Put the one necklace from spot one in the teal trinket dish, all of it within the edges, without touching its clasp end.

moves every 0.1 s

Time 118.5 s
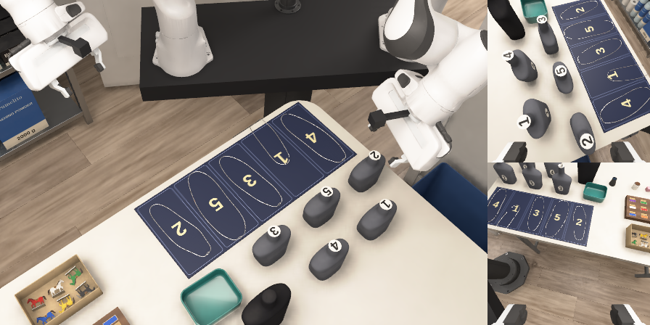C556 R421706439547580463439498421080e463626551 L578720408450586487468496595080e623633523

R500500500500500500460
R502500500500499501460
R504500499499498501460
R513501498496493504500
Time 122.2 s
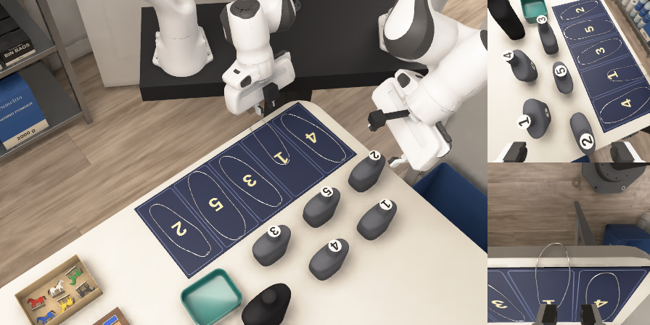C556 R520762466519595476578500562022e473627528 L578720408450586487468496595080e623633523

R500509498e514505486
R499508499e515506485
R500508501e515507485
R497509501e517508484
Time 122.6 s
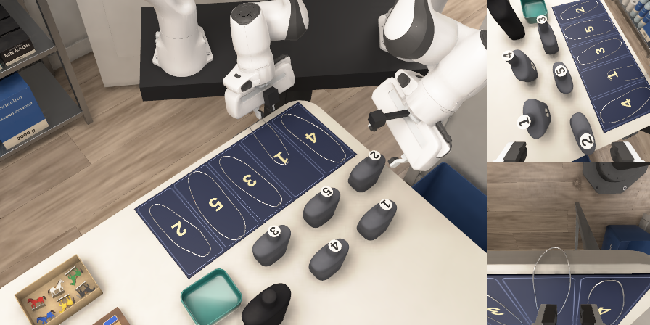C556 R520765466519595476578500562022e477629523 L578720408450586487468496595080e623633523

R497510501e519509485
R500512503e524510488
R501516503e529512492
R501518502e528511495
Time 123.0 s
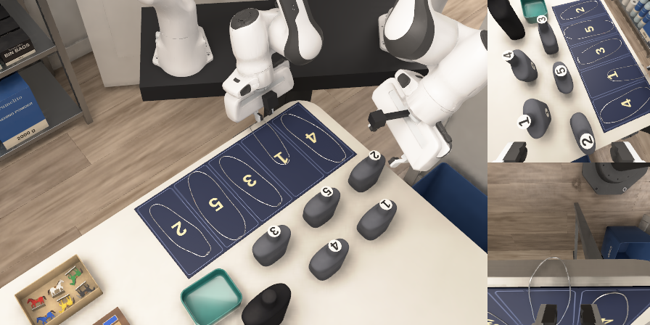C556 R520770466519595476578500562022e485632519 L578720408450586487468496595080e623633523

R501515501e521509497
R500511501e512506498
R499507501e506503498
R500504500e503502499
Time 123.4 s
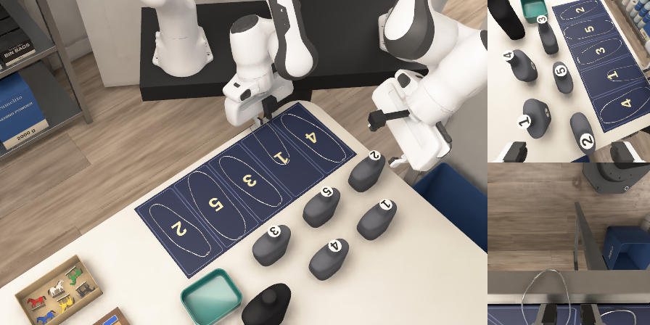C556 R520774466519595476578500562022e491635518 L578720408450586487468496595080e623633523

Re502501500
R500501500
R500501500
R500502500
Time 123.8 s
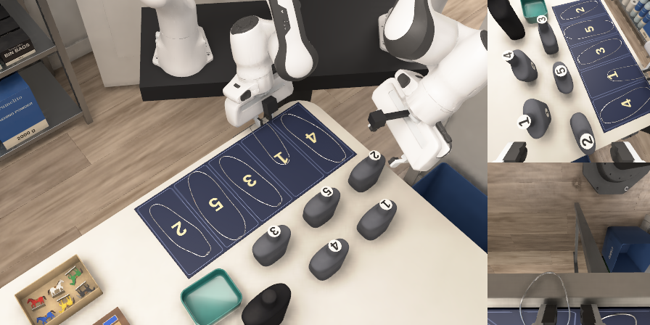C556 R520774466519595476578500562022e492635518 L578720408450586487468496595080e623633523

hold
hold
R500502499
hold
hold
R500501499
R500500499
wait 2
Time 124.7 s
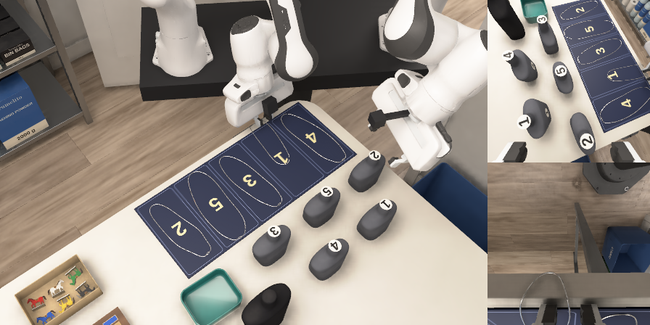C556 R520774466519595476578500562022e492635518 L578720408450586487468496595080e623633523

R500500500
hold
R500500500500499500478
hold
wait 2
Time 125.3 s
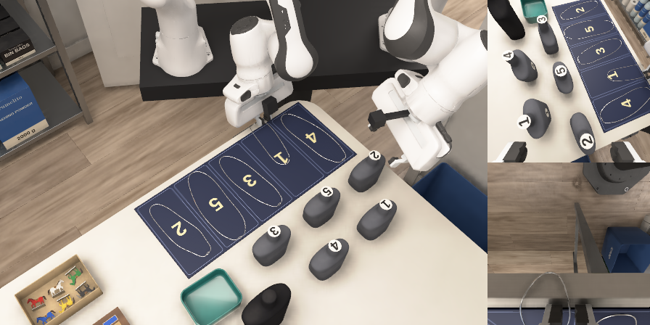C556 R520774466519595476578500563001e492635518 L578720408450586487468496595080e623633523

hold
hold
hold
hold
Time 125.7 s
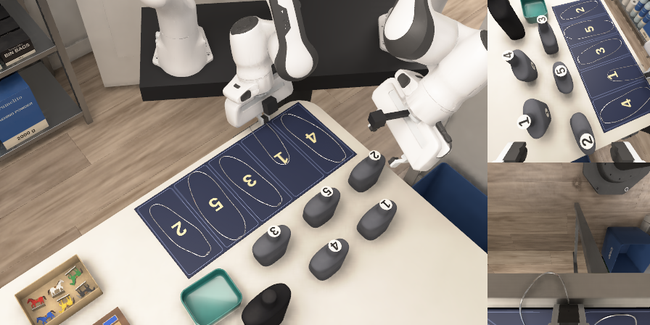C556 R520774466519595476578500563000e492635518 L578720408450586487468496595080e623633523

hold
Re504500507
Re507500513
Re508500514
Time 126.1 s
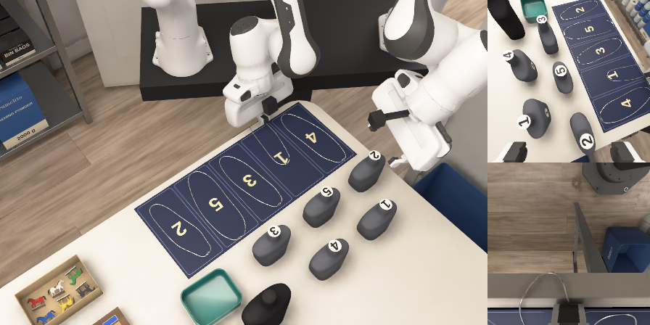C556 R520774466520595476578500563000e493635521 L578720408450586487468496595080e623633523

Re508501514
Re508501514
Re508502515
Re509502516
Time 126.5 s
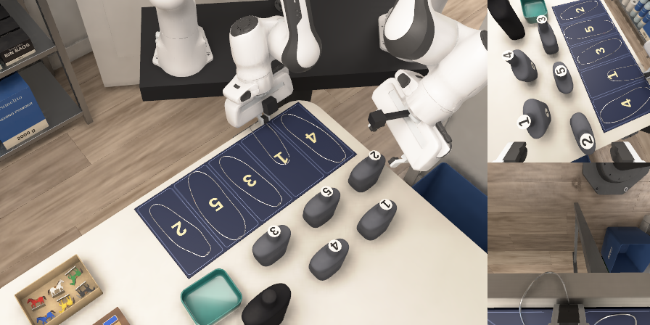C556 R520774466520595476578500563000e496635527 L578720408450586487468496595080e623633523

Re510503518
Re511504519
Re512505521
Re513507524
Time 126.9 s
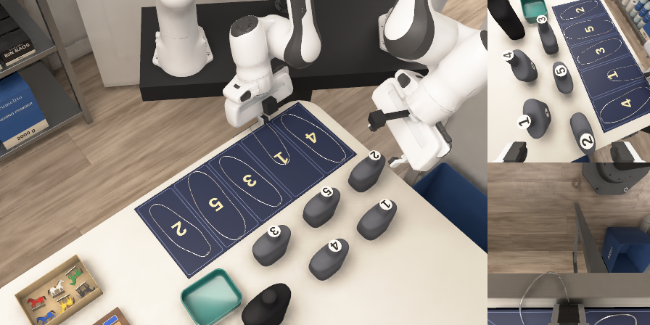C556 R520774466520595476578500563000e501637535 L578720408450586487468496595080e623633523

Re515509528
Re517512531
R500501500e518516535
Re519520538
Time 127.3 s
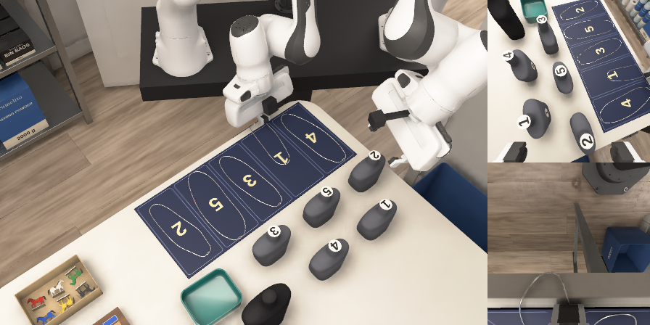C556 R520774466519595476578500563000e507642548 L578720408450586487468496595080e623633523

Re519525540
R500498500e512520533
R500493499e500505516
R500484496e487489502
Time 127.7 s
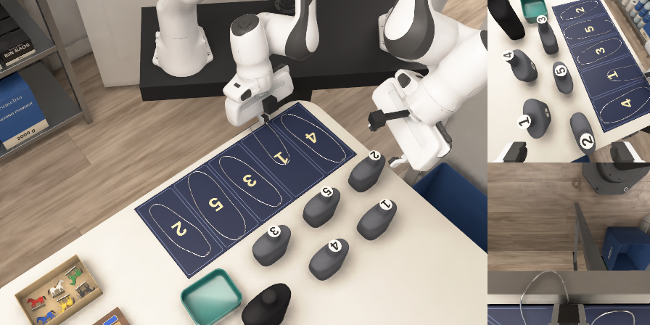C556 R520773466519595476578500563000e511648560 L578720408450586487468496595080e623633523

R501474491e478481497
R503469485e477481497
R504468479e483488499
R505469476
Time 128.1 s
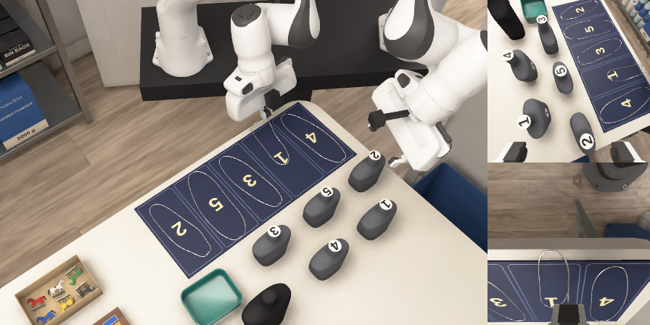C556 R521760460519595476578500563000e503641560 L578720408450586487468496595080e623633523

R506469475
R505469475
R505469475
R505470475
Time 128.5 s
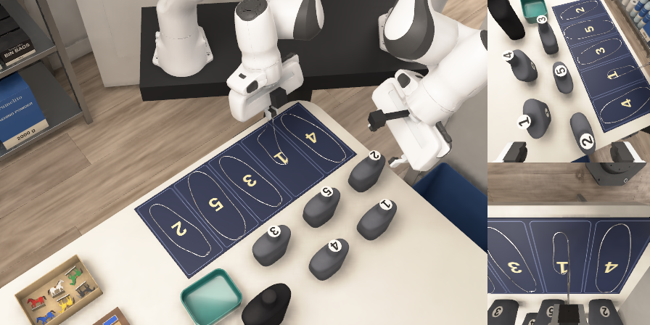C556 R524747449519595476578500563000e502641561 L578720408450586487468496595080e623633523

R505470475
R505471477
R504472478
R503479483
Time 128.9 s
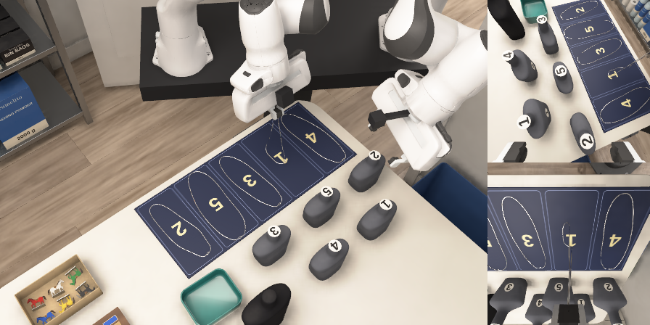C556 R526734439519595476578500563000e503641559 L578720408450586487468496595080e623633523

R502488490
R501494495
hold
hold
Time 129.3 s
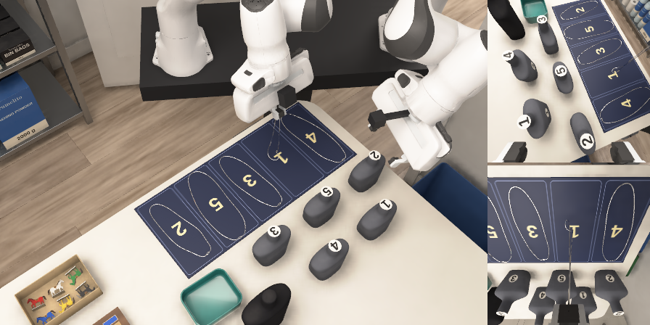C556 R526730436519595476578500563000e504641558 L578720408450586487468496595080e623633523

hold
hold
hold
hold
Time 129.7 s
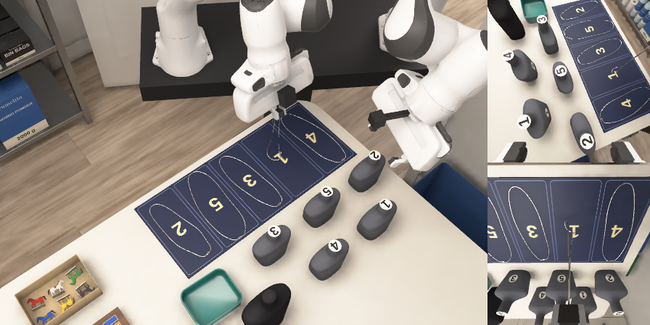C556 R526730436519595476578500563000e504641558 L578720408450586487468496595080e623633523

hold
hold
hold
hold
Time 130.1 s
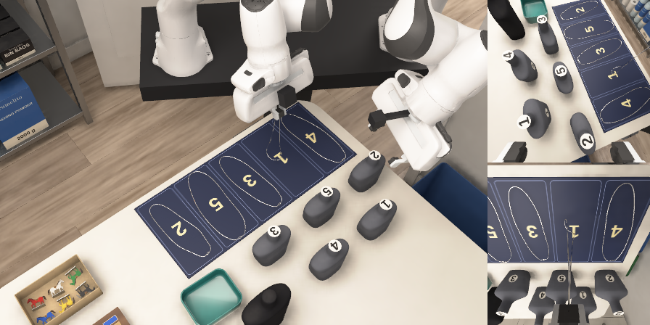C556 R526730436519595476578500563000e504641558 L578720408450586487468496595080e623633523

hold
hold
hold
hold
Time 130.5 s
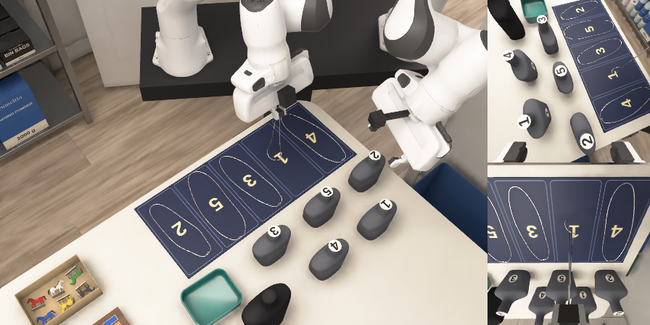C556 R526730436519595476578500563000e504641558 L578720408450586487468496595080e623633523

hold
hold
hold
hold
